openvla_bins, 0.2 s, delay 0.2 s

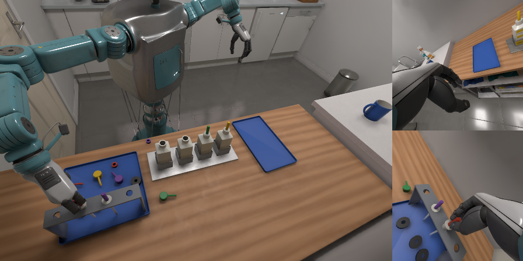R -317 186 491, -10 65 75, 70 58 -41, 2, tips 16 38 124, 24 55 126, 7 56 126. L 216 -398 958, -10 66 74, -81 -48 32, 46, tips 15 -16 124, 23 -77 125, 6 -77 126. Base. Camera 710, 10 -66 -75

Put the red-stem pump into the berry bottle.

135 101 102 128 128 128 0 128 129 128 128 127 128 128 127 127 128 128 128 128 128 128 120 128 128 128 128 128 128 128 128 128 128 128 128
